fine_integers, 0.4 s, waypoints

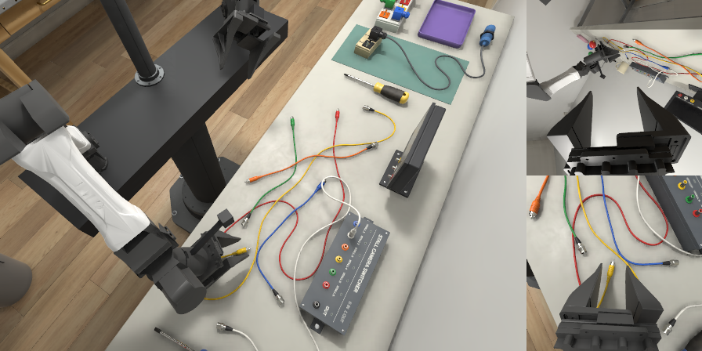R 488 -254 842, 31 49 -82, 89 -45 6, 40. L 251 65 982, 53 -79 -31, 53 60 -60, 75. Camera 653 -348 1511, -30 36 -88, 81 58 -4
48795,-25352,84201,-23434,-14672,-7910,4003,25055,6467,98163,2999,20331,-10975,7500

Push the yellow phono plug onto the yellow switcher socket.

48490,-25615,83088,-23449,-14660,-7888,2403,25046,6462,98167,3003,20329,-10977,7500
